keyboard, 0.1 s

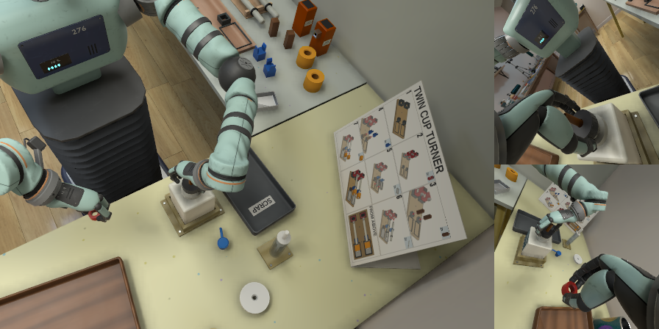R -233 727 275, 1 100 0, 99 -1 -17, 17, tips 13 24 104, 18 54 106, 4 53 105. L -52 817 392, 1 100 0, 89 -1 -45, 52, tips 12 -7 104, 18 -73 106, 4 -71 105. Base. Camera 973, 9 87 48, 99 -10 0

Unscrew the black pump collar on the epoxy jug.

R> x15 L> x8 thumb 0 -2 0 index 0 2 0 middle 0 2 0
